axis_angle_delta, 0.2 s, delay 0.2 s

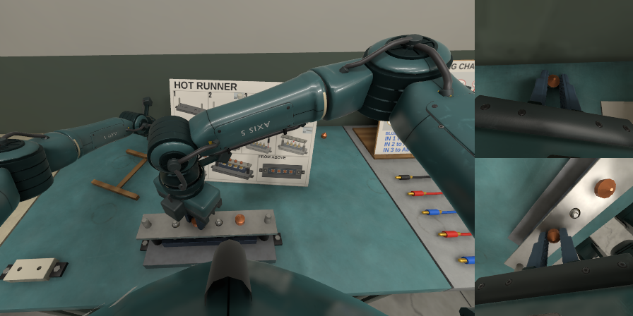R 314 77 120, 0 0 -100, -55 -83 0, 20. L 745 248 18, 69 -18 -70, -25 -97 0, 19. Base. Camera 110 -3 507, 70 -2 -71, -3 -100 0

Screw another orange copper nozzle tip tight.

right position: 0.0 0.0 0.0; rotation: 0.00 0.00 -1.00 8.6; gripper: 0.1
left position: 0.0 0.0 0.0; gripper: 0.0
base: 0.0 0.0 0.0
